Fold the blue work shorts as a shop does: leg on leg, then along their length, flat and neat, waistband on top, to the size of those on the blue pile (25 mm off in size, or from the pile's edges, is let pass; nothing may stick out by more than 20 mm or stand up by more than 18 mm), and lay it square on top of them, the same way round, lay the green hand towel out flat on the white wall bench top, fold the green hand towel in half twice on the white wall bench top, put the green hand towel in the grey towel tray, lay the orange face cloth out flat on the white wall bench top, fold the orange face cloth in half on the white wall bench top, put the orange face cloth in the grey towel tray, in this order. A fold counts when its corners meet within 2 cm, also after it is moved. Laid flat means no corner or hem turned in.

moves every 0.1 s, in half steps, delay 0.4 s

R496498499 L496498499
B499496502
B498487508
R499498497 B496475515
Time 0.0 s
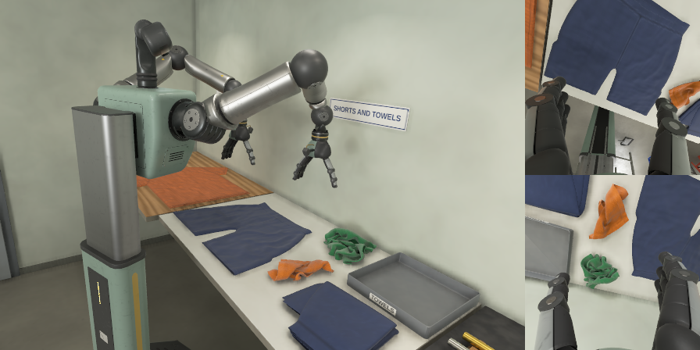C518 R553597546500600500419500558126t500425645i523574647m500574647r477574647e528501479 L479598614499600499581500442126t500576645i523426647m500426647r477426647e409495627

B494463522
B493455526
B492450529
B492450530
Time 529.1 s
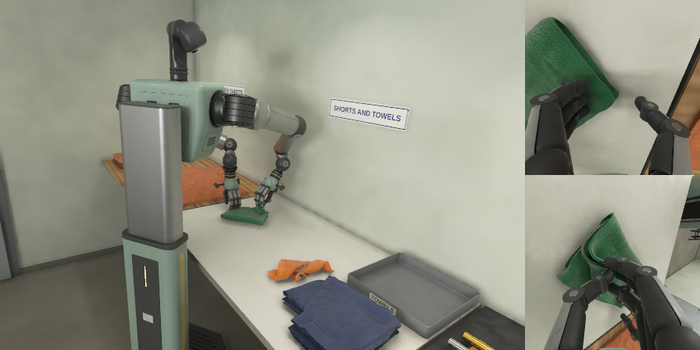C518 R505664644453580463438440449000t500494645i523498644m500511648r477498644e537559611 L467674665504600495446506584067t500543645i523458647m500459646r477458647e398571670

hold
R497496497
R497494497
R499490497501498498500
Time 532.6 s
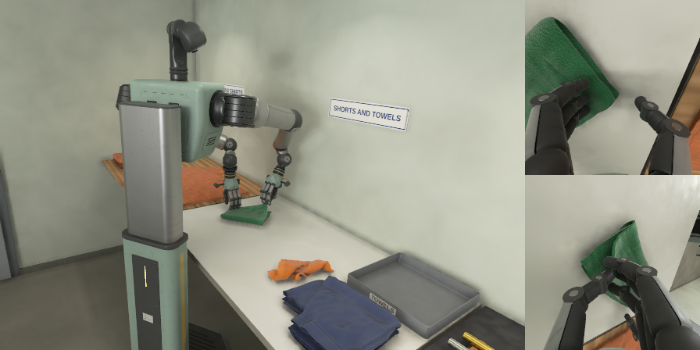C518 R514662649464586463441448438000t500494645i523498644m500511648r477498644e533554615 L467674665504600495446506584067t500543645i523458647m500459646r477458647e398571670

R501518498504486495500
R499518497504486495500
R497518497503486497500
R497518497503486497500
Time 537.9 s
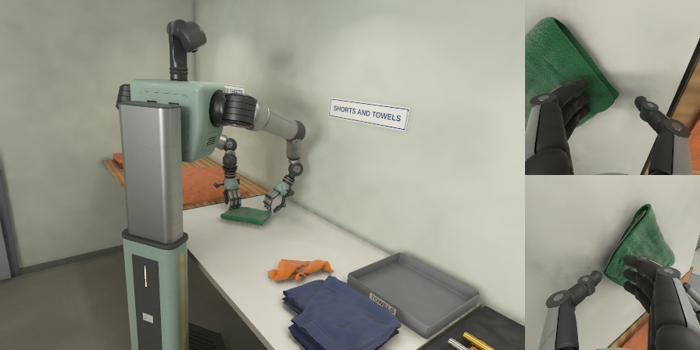C518 R521672651450584478424445466031t500475645i523524646m500524646r477524647e537564609 L467674665504600495446506584067t500543645i523458647m500459646r477458647e398571670

hold
R497498497
hold
hold
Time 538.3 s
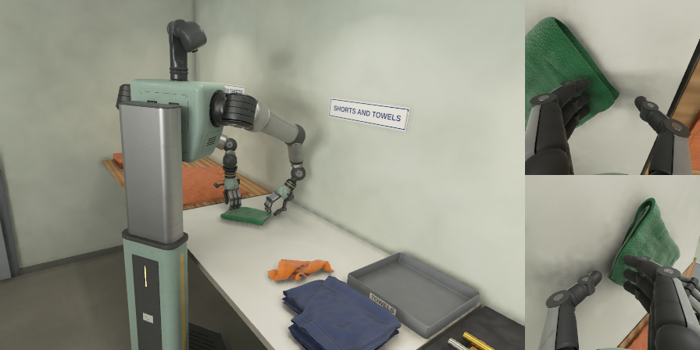C518 R522675650447582481423443472031t500475645i523524646m500524646r477524647e537568607 L467674665504600495446506584067t500543645i523458647m500459646r477458647e398571670

R492498497
R488498498498500499500
R489498496
R491498497499500502500
R491498495
R489498496499500502500
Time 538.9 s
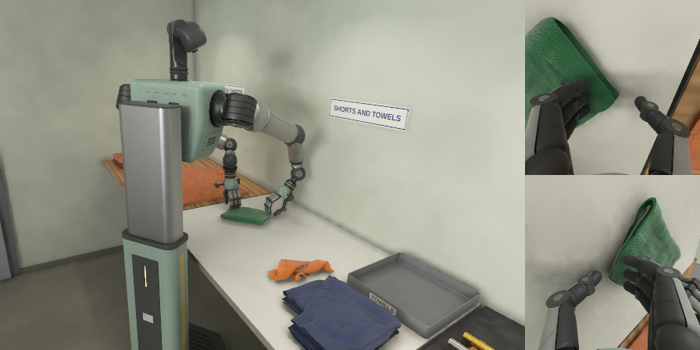C518 R521675650447582481423443472031t500475645i523524646m500524646r477524647e537568607 L467674665504600495446506584067t500543645i523458647m500459646r477458647e398571670

R489496494499500504500
R491496495499500504500
R491496495499500504500
R489496496499500504500
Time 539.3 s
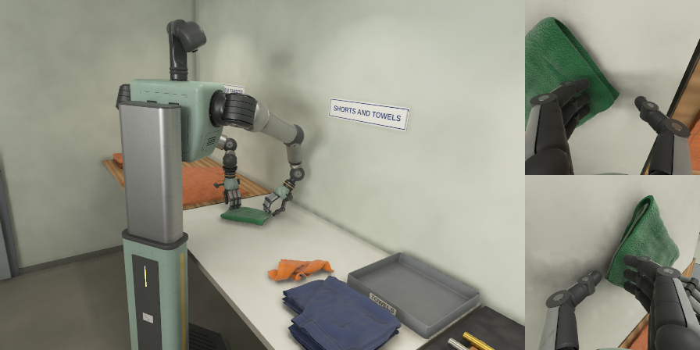C518 R520676650446582480423442472031t500475645i523524646m500524646r477524647e536569608 L467674665504600495446506584067t500543645i523458647m500459646r477458647e398571670

R489496494
R491496495
R492494493
R491492495
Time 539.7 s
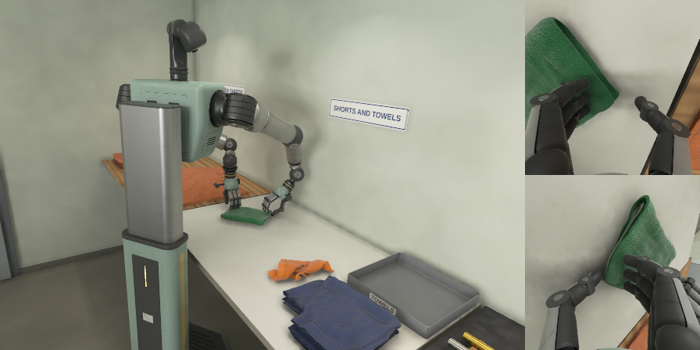C518 R518675650444580479425440473031t500475645i523524646m500524646r477524647e534570609 L467674665504600495446506584067t500543645i523458647m500459646r477458647e398571670

R493492495
R493492495
R491492495
R491494495
